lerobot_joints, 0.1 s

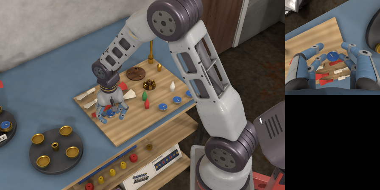R joints 28 26 121 -1 33 -51, 697 -218 886, 0 -1 -100, 92 40 -1, 45, tips 18 -31 147, 18 31 147, -18 25 149, -18 -24 149. Torso joints 390. Camera 484 620 1906, 8 -68 -73, -99 -12 0
{"j1.pos": 27.9, "j2.pos": 26.5, "j3.pos": 120.7, "j4.pos": -0.9, "j5.pos": 32.9, "j6.pos": -50.9, "grip.pos": 36, "thumb_x.pos": 18.4, "thumb_y.pos": -30.5, "thumb_z.pos": 146.7, "index_x.pos": 18.4, "index_y.pos": 30.6, "index_z.pos": 146.6, "middle_x.pos": -18.4, "middle_y.pos": 25.1, "middle_z.pos": 149.4, "ring_x.pos": -18.4, "ring_y.pos": -24.2, "ring_z.pos": 149.2, "t1.pos": 390.2}

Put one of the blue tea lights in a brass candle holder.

{"j1.pos": 23.7, "j2.pos": 29.1, "j3.pos": 114.2, "j4.pos": -0.4, "j5.pos": 36.8, "j6.pos": -65.2, "grip.pos": 36, "thumb_x.pos": 18.4, "thumb_y.pos": -30.6, "thumb_z.pos": 146.7, "index_x.pos": 18.4, "index_y.pos": 30.8, "index_z.pos": 146.6, "middle_x.pos": -18.4, "middle_y.pos": 21.8, "middle_z.pos": 149.0, "ring_x.pos": -18.4, "ring_y.pos": -20.0, "ring_z.pos": 148.3, "t1.pos": 390.2}
